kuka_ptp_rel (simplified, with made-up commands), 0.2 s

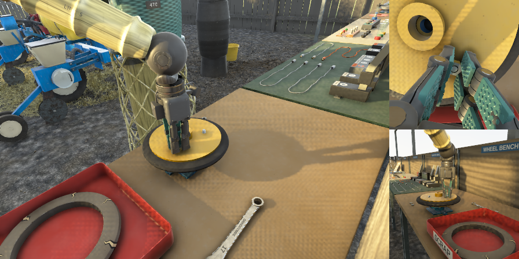R joints 101 35 55 100 -85 -60 151, 743 -141 108, 0 0 -100, 100 2 0, 12. Torso joints 801. Base. Camera 1199 -282 462, -77 32 -55, 42 90 -7

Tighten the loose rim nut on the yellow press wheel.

GRIP(0.3)
